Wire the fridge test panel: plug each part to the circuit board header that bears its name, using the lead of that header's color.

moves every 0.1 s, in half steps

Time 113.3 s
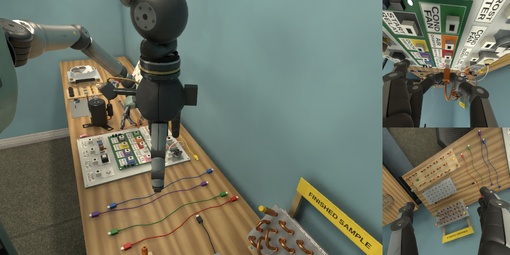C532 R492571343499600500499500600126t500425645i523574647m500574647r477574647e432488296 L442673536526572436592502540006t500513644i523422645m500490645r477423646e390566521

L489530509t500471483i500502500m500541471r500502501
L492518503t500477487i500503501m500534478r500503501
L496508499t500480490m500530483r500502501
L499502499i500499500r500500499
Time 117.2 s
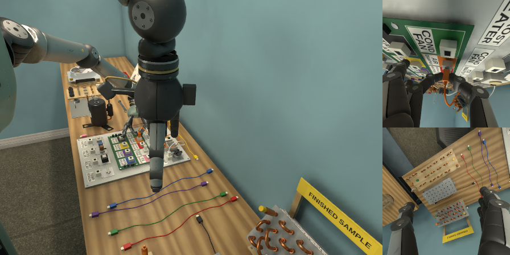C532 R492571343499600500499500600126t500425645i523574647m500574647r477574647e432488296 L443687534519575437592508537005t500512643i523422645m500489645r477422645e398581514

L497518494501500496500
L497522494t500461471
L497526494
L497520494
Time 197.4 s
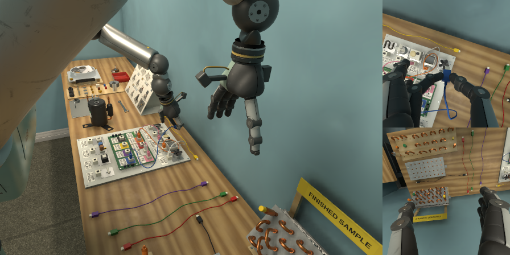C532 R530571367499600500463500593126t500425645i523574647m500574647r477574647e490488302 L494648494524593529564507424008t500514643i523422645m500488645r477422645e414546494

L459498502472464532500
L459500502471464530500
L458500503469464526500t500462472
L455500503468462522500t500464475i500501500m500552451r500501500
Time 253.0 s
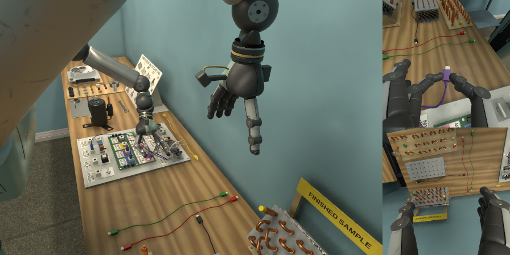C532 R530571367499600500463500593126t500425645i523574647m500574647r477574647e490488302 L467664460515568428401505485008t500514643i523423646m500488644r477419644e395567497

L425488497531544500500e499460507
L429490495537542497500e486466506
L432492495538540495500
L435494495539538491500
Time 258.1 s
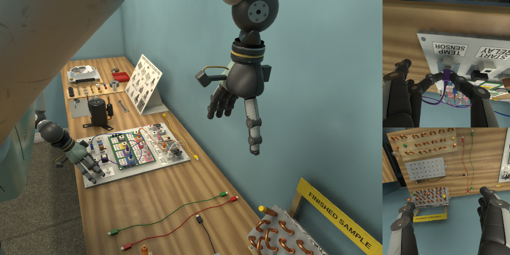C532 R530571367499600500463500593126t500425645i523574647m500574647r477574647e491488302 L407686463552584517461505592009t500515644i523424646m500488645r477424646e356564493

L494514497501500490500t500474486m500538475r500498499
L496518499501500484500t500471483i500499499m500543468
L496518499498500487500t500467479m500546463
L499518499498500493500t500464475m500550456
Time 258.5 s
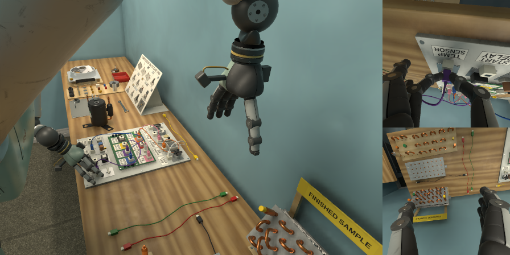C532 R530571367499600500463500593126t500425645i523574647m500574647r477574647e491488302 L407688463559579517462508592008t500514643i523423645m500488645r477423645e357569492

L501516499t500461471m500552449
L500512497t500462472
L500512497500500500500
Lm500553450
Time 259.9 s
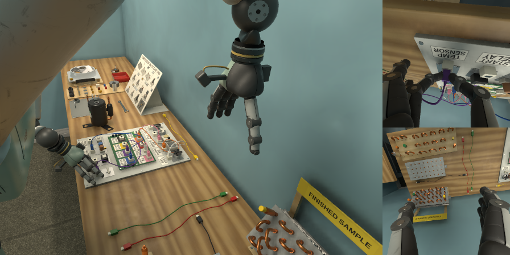C532 R530571367499600500463500593126t500425645i523574647m500574647r477574647e491488302 L407688463560578518462508592008t500513642i523423645m500487645r477423645e358571492

Lt500475486m500540473
Lt500478489i500504501m500535479r500503501
Lt500482492i500500499m500529484r500499500
Lt500499498i500492496m500510495r500493497
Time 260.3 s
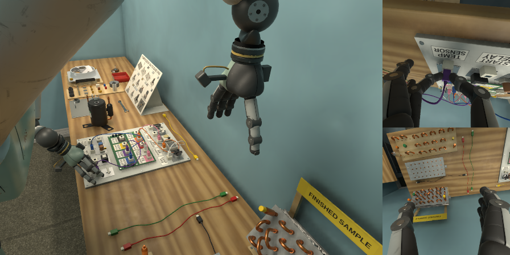C532 R530571367499600500463500593126t500425645i523574647m500574647r477574647e491488302 L407688463560578518461508592009t500514643i523428647m500487645r477427647e358571492

Lt500515499i500479490m500487498r500481491
Lt500521498i500474485m500488497r500474484
Lt500524497i500477485m500488496r500477485
Lt500507501m500490501r500485489
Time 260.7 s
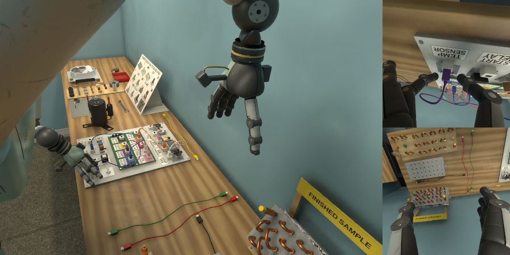C532 R530571367499600500463500593126t500425645i523574647m500574647r477574647e491488302 L407688463560578518461508592036t500531642i523403634m500477642r477404634e358571492

Lt500496502i500493494m500497503
Lt500491503m500500504
hold
Lm500503501
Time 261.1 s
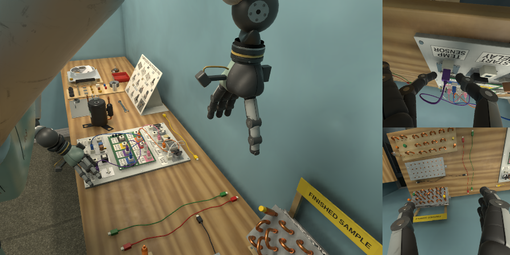C532 R530571367499600500463500593126t500425645i523574647m500574647r477574647e491488302 L407688463560578518461508592035t500527644i523396628m500474646r477396628e358571492

Lt500498501m500502501
hold
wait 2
L483478492
L467456488
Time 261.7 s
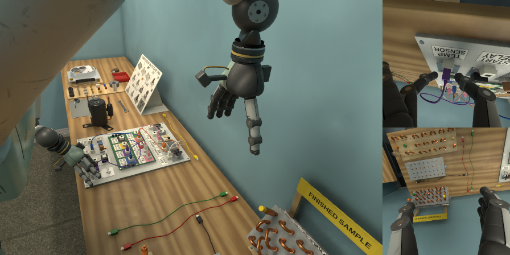C532 R530571367499600500463500593126t500425645i523574647m500574647r477574647e491488302 L407688463560578518462508592032t500526645i523396628m500475647r477396628e357570492

L455440484
L450432482
L446428481
L445428482
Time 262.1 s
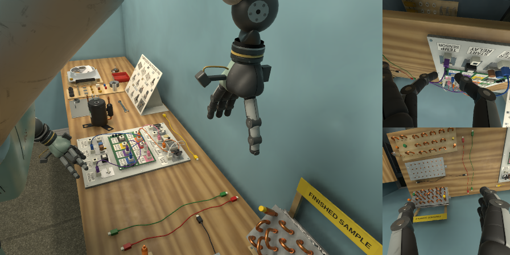C532 R530571367499600500463500593126t500425645i523574647m500574647r477574647e491488302 L395673460559579518461508592032t500526645i523396628m500476647r477396628e351558492

L447430482
Re501500504 L452434484e493454499
L457444486
L464456488
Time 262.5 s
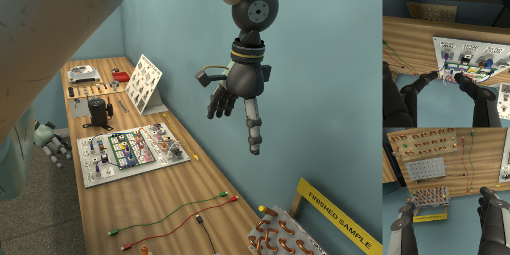C532 R530571367499600500463500593126t500425645i523574647m500574647r477574647e491488302 L386660457559579518461508592032t500526645i523396628m500476647r477396628e349548491

L480474492
hold
hold
hold
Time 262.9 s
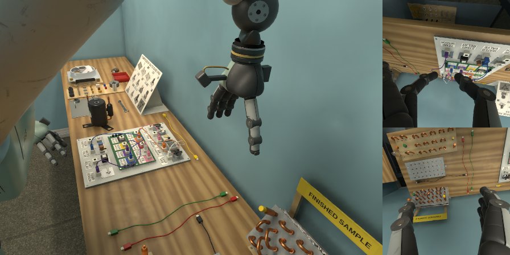C532 R530571367499600500463500593126t500425645i523574647m500574647r477574647e491488302 L382656456560578518462509592032t500526645i523396628m500476647r477396628e349546491

hold
hold
L499500496
hold
L497500497
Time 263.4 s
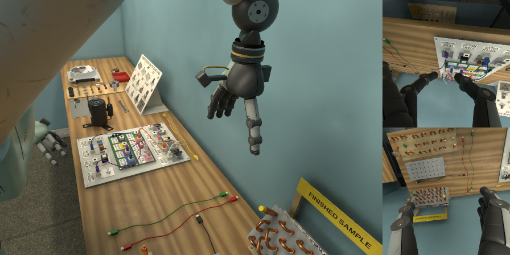C532 R530571367499600500463500593126t500425645i523574647m500574647r477574647e491488302 L382656456560578518462509592032t500526645i523396628m500476647r477396628e349546491

hold
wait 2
L503500494499500499500
L511506483494502497500
L524516470487502493500
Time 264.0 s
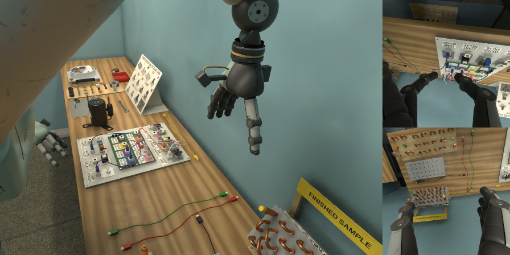C532 R530571367499600500463500593126t500425645i523574647m500574647r477574647e491488302 L383657455560578516462511592032t500526645i523396628m500476647r477396628e349547491

L536524454480502489500
L549528438472504486500
L561530426464508485500
L569532414459510485500
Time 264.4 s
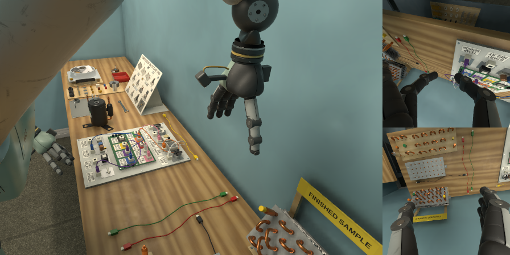C532 R530571367499600500463500593126t500425645i523574647m500574647r477574647e491488302 L394663442568573499467532589032t500526645i523396628m500476647r477396628e350555491

L579532401455512484500
L586528391449516487500e530562504
L589522383446522489500e544566504
L592514380445526494500e555566503
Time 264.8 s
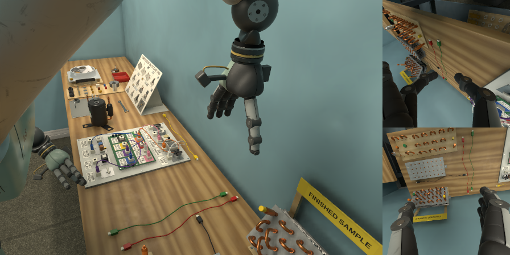C532 R530571367499600500463500593126t500425645i523574647m500574647r477574647e491488302 L413669419573559466481565573032t500526645i523396628m500476647r477396628e356570492

L587508378445532499500e565564502
L582502381446536506500e578560500
L566500383451542513500e590556499
L545498385455548523500e605550496
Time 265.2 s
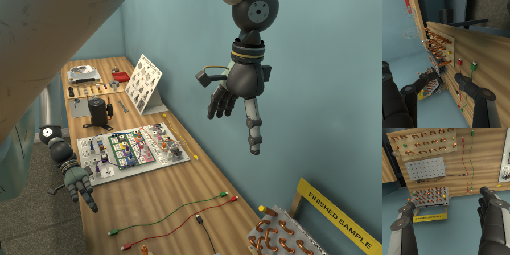C532 R530571367499600500463500593126t500425645i523574647m500574647r477574647e491488302 L430671393558541429493589545032t500526645i523396628m500476647r477396628e372584491

L524500395465554533500e616538493
L509500414475556540500e623524488
L503500433487556545500e630512484
L502500460499554547500e630498478
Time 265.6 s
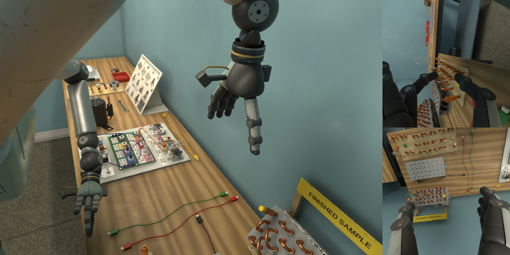C532 R530571367499600500463500593126t500425645i523574647m500574647r477574647e491488302 L433671374515534407481593531032t500526645i523396628m500476647r477396628e397590489

L504500482511550549500e631484474
L506498503521546551500
L509496520530540549500
L515490534540534545500
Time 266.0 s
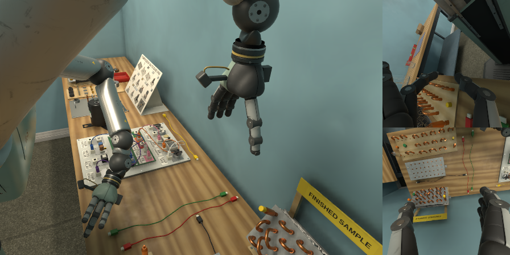C532 R530571367499600500463500593126t500425645i523574647m500574647r477574647e490488302 L434671374471543414462577551032t500526645i523396628m500476647r477396628e423585483

L520484542544530540500
L525478549547522537500
L528472549549516533500
L528470546547512526500e574438455
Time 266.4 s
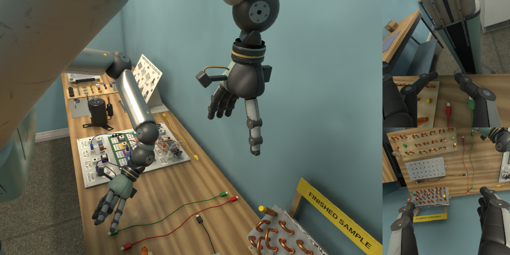C532 R530571367499600500463500593126t500425645i523574647m500574647r477574647e490488302 L439666384445556438456543578032t500526645i523396628m500476647r477396628e442575474

L526468542543508522500e560444458
L522468538538506518500
L517472528531504514500
L513478521523502508500
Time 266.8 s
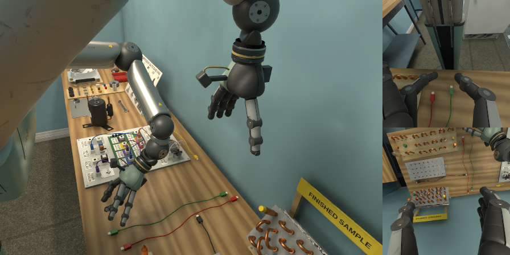C532 R530571367499600500463500593126t500425645i523574647m500574647r477574647e491488301 L445660393435563457455514588032t500526645i523396628m500476647r477396628e452564467

L509486514516500504500
L503492506509500503500
hold
hold
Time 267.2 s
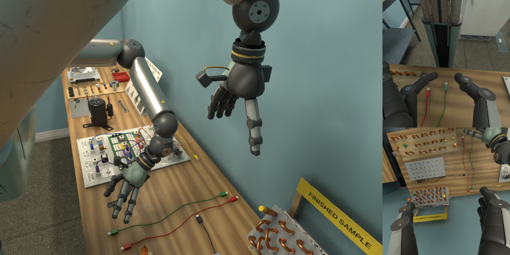C532 R530571367499600500463500593126t500425645i523574647m500574647r477574647e491488301 L446658395433564462455506589032t500526645i523396628m500476647r477396628e454562465

L497500500
hold
hold
hold
L496498501
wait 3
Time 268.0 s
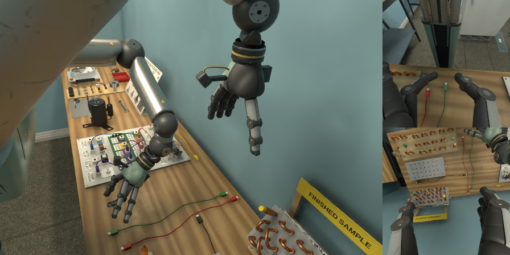C532 R530571367499600500463500593126t500425645i523574647m500574647r477574647e491488301 L446658395433564462455506589032t500526645i523396628m500476647r477396628e454562465

L499526499i500501501r500501501
L499554499
L499574499
L499580499
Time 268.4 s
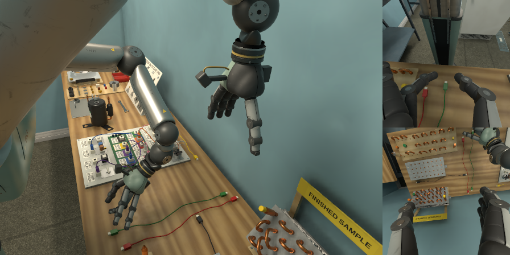C532 R530571367499600500463500593126t500425645i523574647m500574647r477574647e491488301 L446668395433564462455506589032t500526645i523397629m500476647r477397629e455568462

L499574499
L497566500
L497546500
L497528497
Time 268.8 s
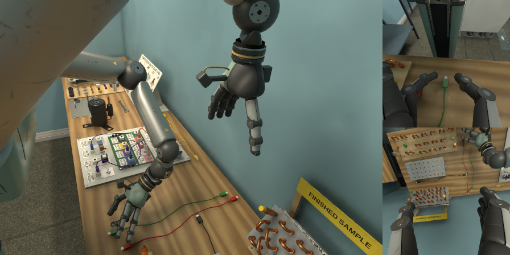C532 R530571367499600500463500593126t500425645i523574647m500574647r477574647e491488301 L446681395433564462455506589032t500526645i523397629m500476647r477397629e456578456

L499516499
L497510500
hold
hold
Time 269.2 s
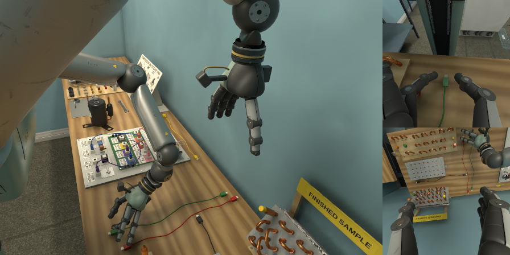C532 R530571367499600500463500593126t500425645i523574647m500574647r477574647e491488301 L446685395433564462455506589032t500526645i523397629m500476647r477397629e456579454

hold
L503514500500498500500
L506532500499496499500
L504540499499494499500
